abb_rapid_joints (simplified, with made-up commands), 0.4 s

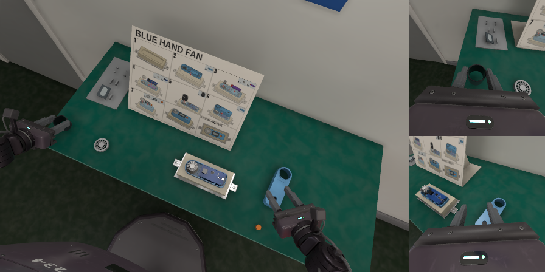R joints 44 98 -95 123 9 4 -117, 414 -291 119, 67 47 -57, 58 -82 0, 48. L joints 57 102 -124 117 30 -13 -102, 368 452 64, 79 3 -62, 4 -100 0, 43. Torso joints 733. Base. Camera 227 -88 776, 38 9 -92, 38 -92 6
T_ROB_R: MoveAbsJ [44.3,98.2,-95.4,123.4,9.1,3.5,-117.0], v10, fine, tool0;
T_ROB_R: g_MoveTo 47.6;
T_ROB_L: MoveAbsJ [56.6,101.7,-124.0,116.6,29.7,-13.4,-102.4], v10, fine, tool0;
T_ROB_L: g_MoveTo 43.5;
Set_torso [733.4];
Set_base [0.0,0.0,0.0];

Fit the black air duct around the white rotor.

T_ROB_R: MoveAbsJ [44.3,98.1,-95.4,123.4,9.0,3.5,-116.9], v10, fine, tool0;
T_ROB_L: MoveAbsJ [55.5,105.7,-118.7,126.3,24.6,-14.7,-107.8], v200, fine, tool0;
T_ROB_L: g_MoveTo 38.7;
Set_base [0.0,-0.1,0.0];
